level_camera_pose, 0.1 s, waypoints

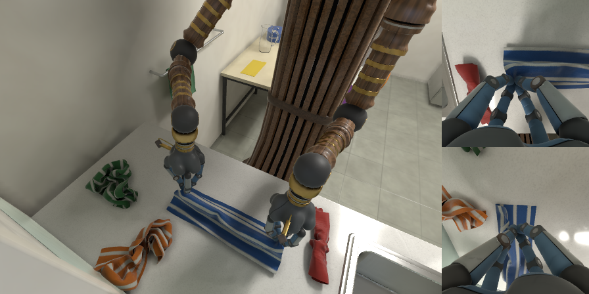R -130 700 436, -10 98 -17, 96 14 25, 0, tips 0 -5 181, 11 4 181, -1 13 181, -16 3 181. L 185 698 255, -10 98 -17, -96 -14 -25, 0, tips 0 11 180, 14 -2 180, 2 -9 182, -9 0 180. Camera 1701, 0 75 67, 100 0 0
R468675359490598483596514525000t500500500i500500500m500500500r500500500 L546674314490598483404486475000t500500500i500500500m500500500r500500500

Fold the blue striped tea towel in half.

R462669349490598483596514525000t500521488i473497482m501472482r527497483 L540668304490598482404486475000t500482489i474502483m498529482r526500483
